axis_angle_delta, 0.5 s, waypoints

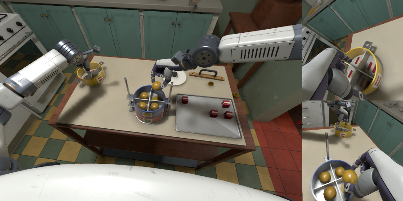R 479 29 198, -27 28 -92, 70 71 1, 19, tips 15 23 124, 15 70 125, 6 45 63, -10 42 56, -22 42 51. L 618 417 93, 1 0 -100, -87 -49 0, 60, tips 15 4 125, 15 -98 126, 6 -43 74, -10 -40 66, -21 -39 59. Base. Head 7 56. Camera 121 8 603, 56 7 -83, 13 -99 0

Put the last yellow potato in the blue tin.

right position: -0.1 0.0 -7.3; rotation: 0.00 0.00 -1.00 0.5; gripper: 0.5; thumb: 0.2 0.7 -0.1; index: 0.1 -0.8 -0.1; middle: 0.0 0.0 0.0; ring: 0.0 0.0 0.0; little: 0.1 -0.1 0.1
left position: 0.0 0.1 -0.1; rotation: -0.95 0.32 -0.05 0.1; gripper: 6.0; thumb: 0.1 -0.1 0.0; index: 0.0 0.0 0.0; middle: 0.0 0.0 -0.1; ring: 0.0 0.0 0.0; little: 0.0 0.0 0.0
base: 0.0 0.0 0.0
head: 0.2 0.0
